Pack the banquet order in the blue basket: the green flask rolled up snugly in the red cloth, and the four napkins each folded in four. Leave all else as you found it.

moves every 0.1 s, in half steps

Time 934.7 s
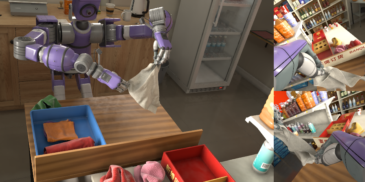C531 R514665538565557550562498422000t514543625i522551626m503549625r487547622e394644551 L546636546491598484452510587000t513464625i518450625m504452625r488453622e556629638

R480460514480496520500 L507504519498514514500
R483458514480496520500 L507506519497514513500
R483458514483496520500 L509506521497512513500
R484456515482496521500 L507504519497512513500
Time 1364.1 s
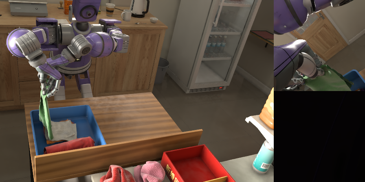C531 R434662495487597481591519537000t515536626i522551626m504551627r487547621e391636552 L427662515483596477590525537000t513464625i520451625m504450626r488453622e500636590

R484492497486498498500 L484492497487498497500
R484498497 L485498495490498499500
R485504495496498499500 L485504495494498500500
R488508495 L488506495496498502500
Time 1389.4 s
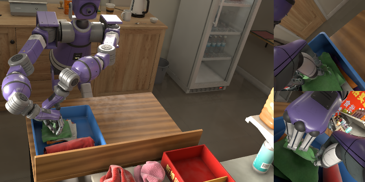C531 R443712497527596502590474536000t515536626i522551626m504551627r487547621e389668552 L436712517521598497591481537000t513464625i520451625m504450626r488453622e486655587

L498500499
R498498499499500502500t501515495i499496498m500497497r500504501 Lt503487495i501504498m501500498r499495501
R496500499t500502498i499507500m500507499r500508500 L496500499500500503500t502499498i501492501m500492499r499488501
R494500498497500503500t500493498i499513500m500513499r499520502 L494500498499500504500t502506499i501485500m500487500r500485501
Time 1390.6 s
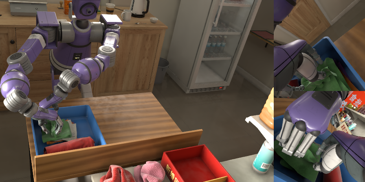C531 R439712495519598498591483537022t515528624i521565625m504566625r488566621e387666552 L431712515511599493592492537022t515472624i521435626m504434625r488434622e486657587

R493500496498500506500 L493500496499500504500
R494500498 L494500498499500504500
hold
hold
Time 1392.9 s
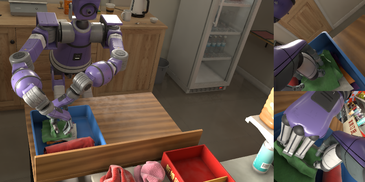C531 R449714498504600494593498538013t515533624i521561625m504561625r488562621e390665551 L441713517503600493593500537012t515466624i521440625m504439626r488438622e503661589

R500500500 L500500500
hold
L500502500
R500504500501500498500 L500506500502500501500
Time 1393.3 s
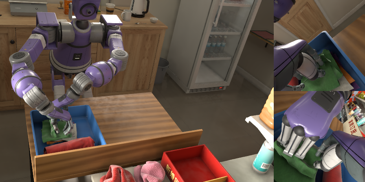C531 R449714498504600494593498538013t515533624i521561625m504561625r488562621e390665551 L441714517503600493593500537012t515467624i521440625m504439626r488438622e503661589

R498510499 L500510500
R500514500501500498500 L500512500500500503500
R500514500503500497500 L500514500
R500512500 L501514498500500503500
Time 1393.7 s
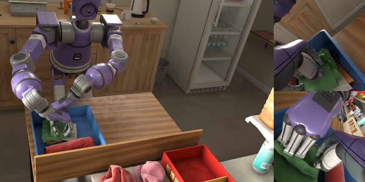C531 R449716498506600495593496537013t515533624i521561625m504561625r488562621e391666552 L441716517501600493593501537012t515467624i521440625m504439626r488438622e502663589

R500512500503500497500 L501512498500500503500e502502501
R503512500 L500512500
R500512500501500498500 L503512500499500502500
R500508500500500497500
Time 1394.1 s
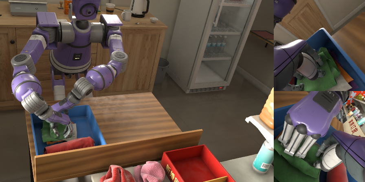C531 R449719498508600497593494537013t515533624i521561625m504561625r488562621e392667552 L441719517499600493593503537012t515467624i521440625m504439626r488438622e503664589

L500504500
hold
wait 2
Rt500497500i500503500m500503500r500503500 L498500499t500503500i500497500m500497500r500498500
R497500497t500491500i500509500m500509500r500509500 L497500497t500508500i500492500m500492500r500492500
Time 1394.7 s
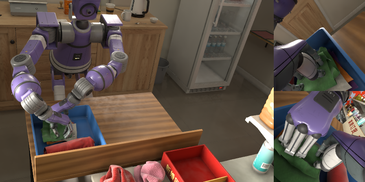C531 R449719498508600496593494537014t515532624i521561625m504562625r488562621e391668552 L441719517499600493593503537014t515468624i521439625m504439625r488438622e503664589

R494500498500500503500t500489500i500511500m500511500r500511500 L494500498t500512500i500488500m500488500r500489500
R494500498 L494500498501500498500i500491500m500491500
R494500498 L494500498
R494500498499500502500t500498500 L493500496
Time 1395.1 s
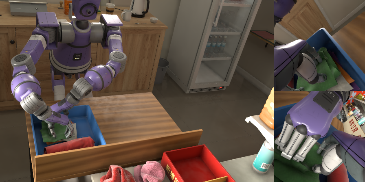C531 R448719497507600497593495537035t515522624i521572625m504572625r488573621e392667552 L440719517500600493593502537036t515479624i521428625m504427625r488427622e501664589

R494500498 L493500496501500498500
R494500498499500502500 L494500498
R494500498 L496500499
R496500499 L496500499498500499500
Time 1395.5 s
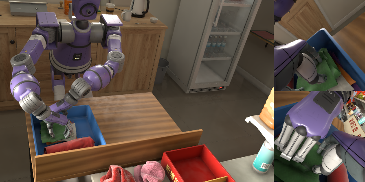C531 R446719497506600496593496538036t515521624i521572625m504573625r488573621e391667552 L439719516501600494593502537037t515479624i521428625m504427625r488427622e498664589

hold
hold
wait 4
R498502499t500496500i500504500m500504500r500503500 L498502499t500503500i500496500m500497500r500497500
R497502497499500502500t500491500i500509500m500509500r500509500 Lt500509500i500491500m500491500r500491500
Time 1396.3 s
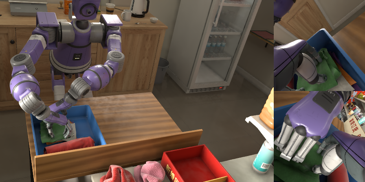C531 R446719497506600496593496537038t515520624i521573625m504573625r488574621e391667552 L438719516501600493593501537038t515480624i521427625m504426625r488426622e498664589

R494502498t500486500i500514500m500514500r500514500 L494502498t500514500i500486500m500486500r500486500
R494502498t500487500m500511500 L493502499
R493504496t500490500i500507500 L491504498501500498500
R493504496t500497500 L493504496r500498500
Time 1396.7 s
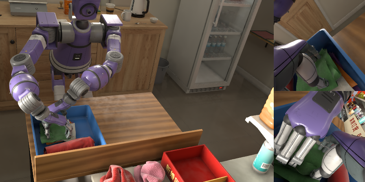C531 R445719496506600495593497537064t515507624i521586625m504587625r488587621e391667552 L437719516501600493593501537064t515493624i521414625m504413626r488413622e496664588

R494502498 L493502496i500499500
R493500499 L494500498
R493500499500500503500 L494500498
R494500498 L494500498
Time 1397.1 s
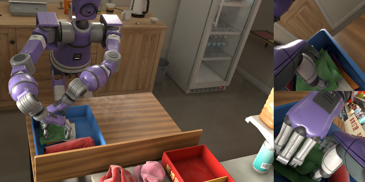C531 R443720496505600495593497538067t515505624i521588625m504587625r488588621e391667552 L436720515502600494593501537066t515494624i521413625m504413625r488412622e494664588

R497500497 L494500498
R497500497
hold
hold
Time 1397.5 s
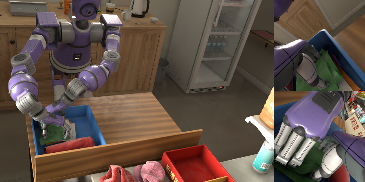C531 R443720495504600495593498538067t515505624i521588625m504587625r488588621e391667552 L435720515502600494593501537066t515494624i521413625m504413625r488412622e492664588

hold
R500492500 L500492500
R500484500 L498484499
R500480500 L500480500
R500482500 L500482500
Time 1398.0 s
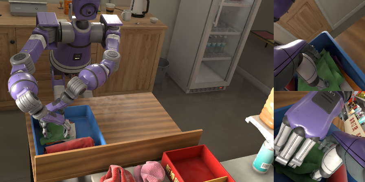C531 R443717495504600495593498538067t515505624i521588625m504587625r488588621e391666551 L435717515502600494593501537066t515494624i521413625m504413625r488412622e493663588

R500482500 L500482500
R500482500 L500482500
R499482502 L500480500
R499482502 L500482500
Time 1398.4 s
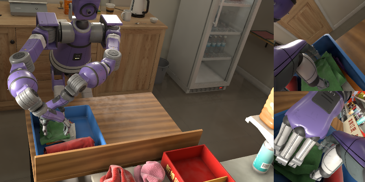C531 R443714495504600495593498538067t515505624i521588625m504587625r488588621e390664551 L435713515502600494593501537066t515494624i521413625m504413625r488412622e493661588

hold
hold
L500500500
R501500498
hold
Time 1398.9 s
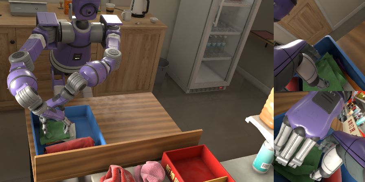C531 R443712495504600495593498538067t515505624i521588625m504587625r488588621e390664551 L435712515502600494593501537066t515494624i521413625m504413625r488412622e494660588

hold
R500490500 L505478504500498500500
R500482500 L511454509501496498500
R500478500 L518444513501494498500e536460502
